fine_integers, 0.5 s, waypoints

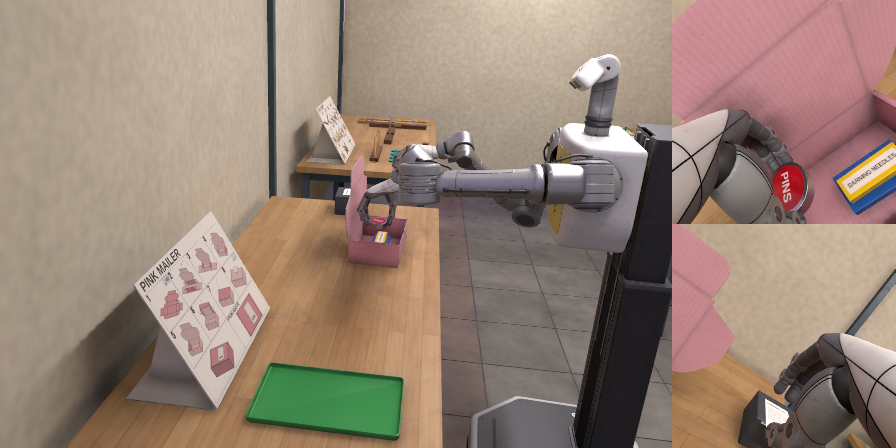R 593 -432 192, 53 0 -85, 85 -1 53, 32, tips 15 27 134, 25 75 135, 7 75 136, -11 75 132. L 626 -105 126, -1 1 -100, -100 0 1, 49, tips 13 -15 134, 25 -80 135, 7 -81 135, -11 -75 131. Base. Camera 376 1650 784, 20 -91 -36, -97 -22 3
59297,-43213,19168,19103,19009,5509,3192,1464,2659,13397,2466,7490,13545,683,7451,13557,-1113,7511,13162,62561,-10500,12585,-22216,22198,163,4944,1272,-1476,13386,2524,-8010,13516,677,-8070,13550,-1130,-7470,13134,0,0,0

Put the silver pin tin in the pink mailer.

59275,-43105,19215,19084,19011,5504,3164,1450,2695,13466,2498,7516,13536,682,7468,13563,-1110,7528,13166,62542,-10201,8504,-22219,22216,9,3435,1472,-2775,13286,2388,-7362,13417,677,-7370,13350,-1132,-7465,13137,1,-22,-2
